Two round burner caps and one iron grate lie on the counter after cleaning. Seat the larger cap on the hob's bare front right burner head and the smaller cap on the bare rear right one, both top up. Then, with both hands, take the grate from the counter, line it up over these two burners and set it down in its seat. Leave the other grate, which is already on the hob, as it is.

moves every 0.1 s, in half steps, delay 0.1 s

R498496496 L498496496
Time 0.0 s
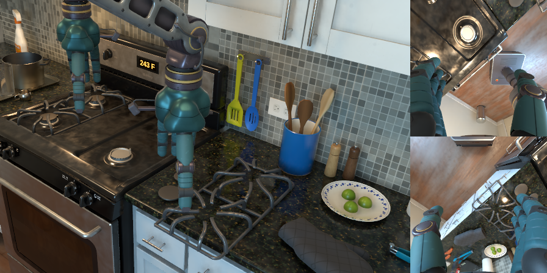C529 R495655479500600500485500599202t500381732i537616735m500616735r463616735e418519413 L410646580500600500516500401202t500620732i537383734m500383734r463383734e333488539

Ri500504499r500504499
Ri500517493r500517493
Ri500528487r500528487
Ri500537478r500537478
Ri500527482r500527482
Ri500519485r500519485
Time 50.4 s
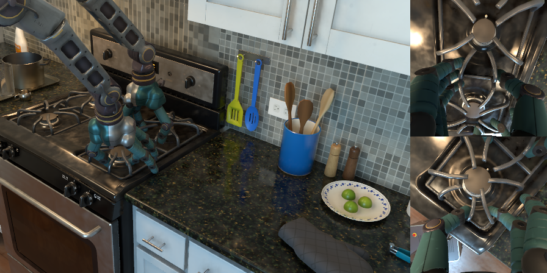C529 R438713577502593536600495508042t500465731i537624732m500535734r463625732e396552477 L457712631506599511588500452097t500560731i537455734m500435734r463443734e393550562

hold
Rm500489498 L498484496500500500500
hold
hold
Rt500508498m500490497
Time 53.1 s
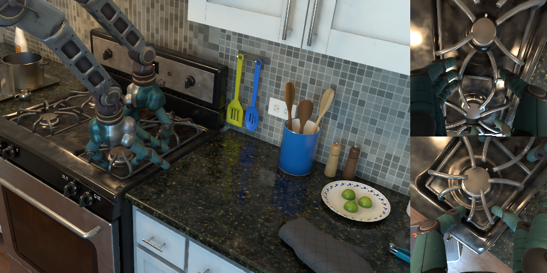C529 R438713577502593536600495507072t500449732i537662709m500549734r463663707e396552476 L457713631505599511588500452121t500576732i537427735m500427735r463427734e393551562

R496478495 L500474497
R498468496t500498500 L497464498
R498458496t500502499 L495458496
R496454492 L494454491
R489456477t500502500 L487450480
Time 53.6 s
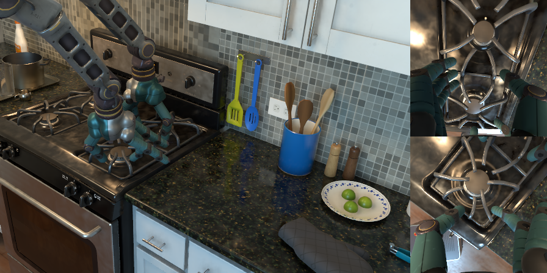C529 R437707577502593536600495508075t500446732i537661709m500549734r463664707e395548475 L457707631506599511588500452120t500576732i537427735m500427735r463427734e392547561

R483458460 L476448465
R474454438 L464442448
R468450422 L456434438
R464448414 L455434437
R464452414 L460444443
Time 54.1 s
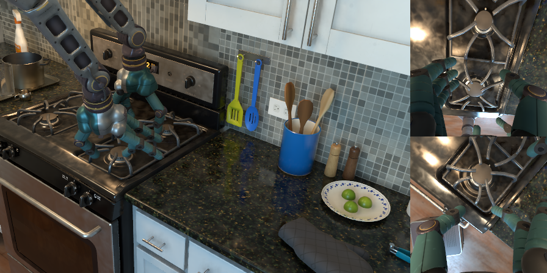C529 R432696563503593537600494507074t500448732i537661709m500549734r463664706e394533466 L450693620507599512588499452120t500576732i537427735m500427735r463427734e386531555

R467456423 L470460460
R472464434 L482474474
R478472452 L488486489
R487480468
R492488484 L498496499
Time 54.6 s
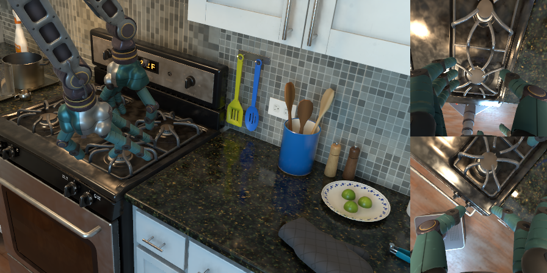C529 R426687547503593538600494507074t500448732i537661709m500549734r463664706e393517453 L444686612506599511588500452120t500576732i537427735m500427735r463427734e381519549

hold
hold
hold
hold
hold
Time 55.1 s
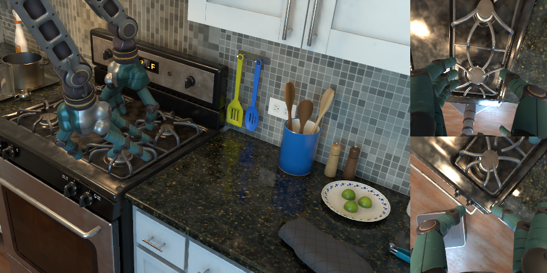C529 R425686546502593536600495508074t500448732i537661709m500549734r463664706e392516452 L444686612506599511588500452120t500576732i537427735m500427735r463427734e381520549

hold
L499494494
hold
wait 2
L498496499
hold
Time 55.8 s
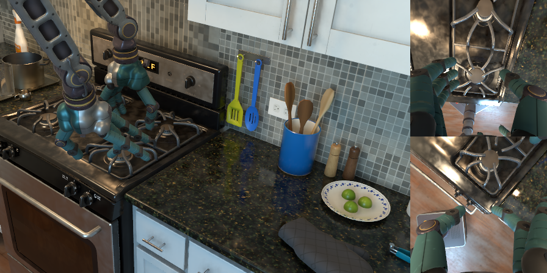C529 R425686546502593536600495508074t500448732i537661709m500549734r463664706e392516452 L445686612506599511588500452120t500576732i537427735m500427735r463427734e381520549

hold
hold
hold
hold
hold
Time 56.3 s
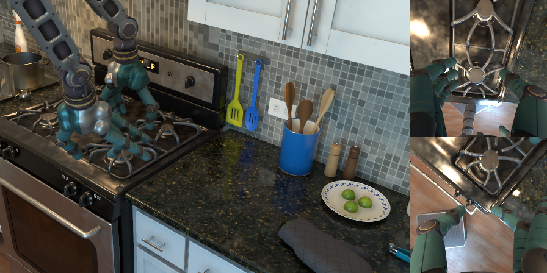C529 R425686546502593536600495508074t500448732i537661709m500549734r463664706e392516452 L445686612506599511588500452120t500576732i537427735m500427735r463427734e381520549

hold
hold
hold
hold
hold
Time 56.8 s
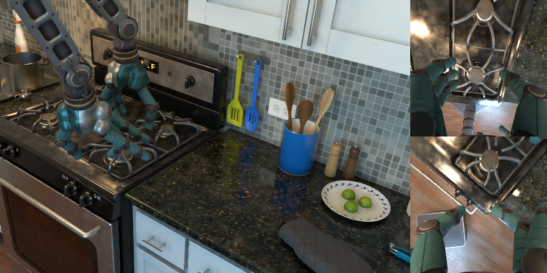C529 R425686546502593536600495508074t500448732i537661709m500549734r463664706e392516452 L445686612506599511588500452120t500576732i537427735m500427735r463427734e381520549

done
